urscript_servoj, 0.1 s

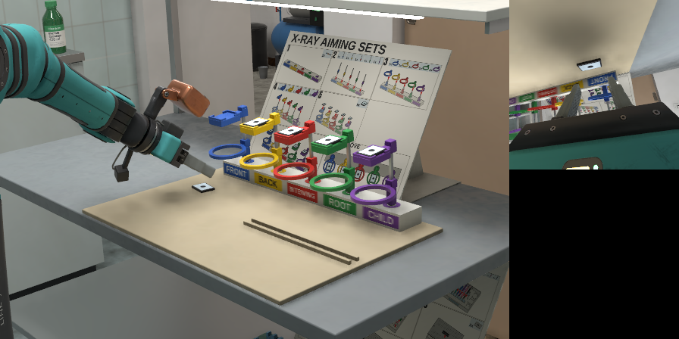R joints -61 2 114 -62 43 89, 521 540 53, 79 15 -60, -19 98 0, 51. Camera 92 -961 545, 32 90 -31, 94 -35 -4
servoj([-1.0573, 0.0295, 1.9822, -1.0883, 0.7586, 1.5581])
rq_move(138)

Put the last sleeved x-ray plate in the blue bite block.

servoj([-1.0573, 0.0319, 1.9869, -1.0921, 0.7546, 1.5649])
